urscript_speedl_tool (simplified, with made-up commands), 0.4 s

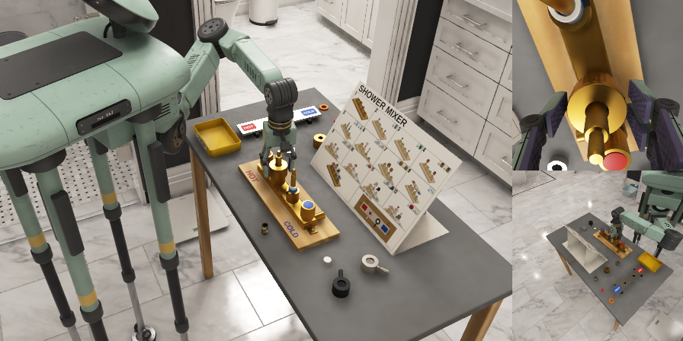R 63 929 1128, 0 100 0, -99 0 -17, 62. Base. Camera 1022, 0 64 77, 100 0 0

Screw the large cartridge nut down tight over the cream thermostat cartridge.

speedl(in_tool([-0.001, 0.000, 0.000, 0.00, 0.00, -1.96]), a=5)
rq_move(124)
set_base([0.000, 0.000, 0.000])
